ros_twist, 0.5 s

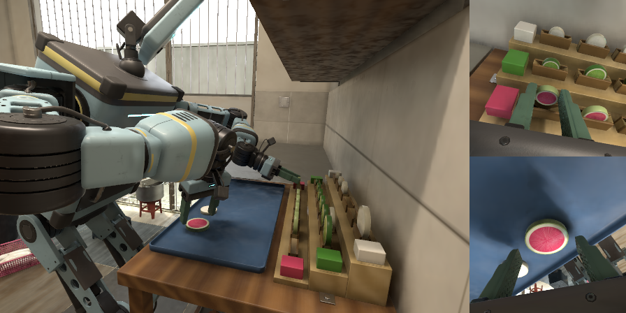R 387 -116 40, -28 20 -94, -58 -82 -1, 70. L 614 206 65, 94 0 -35, 0 -100 0, 29. Base. Camera 619 -645 310, -25 94 -21, 96 27 3

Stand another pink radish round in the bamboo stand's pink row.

right_twist: {linear: {x: 0.000, y: 0.000, z: -0.032}, angular: {x: 0.00, y: 0.00, z: 0.00}}
right_gripper: {position: 0.070}
left_twist: {linear: {x: 0.002, y: 0.001, z: -0.028}, angular: {x: 0.00, y: 0.00, z: 0.00}}
left_gripper: {position: 0.027}
cmd_vel: {linear: {x: 0.000, y: 0.000}, angular: {z: 0.000}}
